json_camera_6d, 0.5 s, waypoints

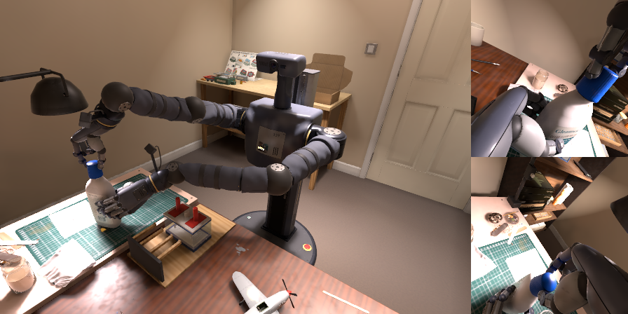R -402 20 720, -4 88 47, -98 -11 14, 15, tips 14 26 124, 16 67 125, 7 45 63, -10 42 57, -22 42 51. L -391 129 775, -90 24 37, 24 -44 86, 40, tips 16 -18 124, 21 -73 126, 4 -73 126, -12 -72 122, -28 -68 109. Base. Camera 593, 4 -88 -47
{"right": {"position": [-0.402, 0.020, 0.720], "rotation": [-0.174, 0.454, -0.874, -0.984, -0.113, 0.138], "gripper": 0.015, "thumb": [0.014, 0.026, 0.124], "index": [0.016, 0.067, 0.125], "middle": [0.007, 0.045, 0.063], "ring": [-0.010, 0.042, 0.057], "little": [-0.022, 0.042, 0.051]}, "left": {"position": [-0.391, 0.129, 0.775], "rotation": [-0.376, -0.863, -0.339, 0.240, -0.443, 0.864], "gripper": 0.040, "thumb": [0.016, -0.018, 0.124], "index": [0.021, -0.073, 0.126], "middle": [0.004, -0.073, 0.126], "ring": [-0.012, -0.072, 0.122], "little": [-0.028, -0.068, 0.109]}, "base": [0.000, 0.000, 0.000]}

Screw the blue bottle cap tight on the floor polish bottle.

{"right": {"position": [-0.404, 0.020, 0.720], "rotation": [-0.175, 0.456, -0.873, -0.984, -0.112, 0.138], "gripper": 0.000, "thumb": [0.015, 0.032, 0.122], "index": [0.017, 0.061, 0.123], "middle": [0.007, 0.044, 0.063], "ring": [-0.011, 0.042, 0.057], "little": [-0.021, 0.042, 0.051]}, "left": {"position": [-0.392, 0.129, 0.775], "rotation": [-0.376, -0.863, -0.337, 0.239, -0.442, 0.865], "gripper": 0.025, "thumb": [0.015, -0.039, 0.120], "index": [0.021, -0.062, 0.123], "middle": [0.003, -0.066, 0.124], "ring": [-0.012, -0.069, 0.121], "little": [-0.027, -0.069, 0.109]}, "base": [0.000, 0.000, 0.000]}
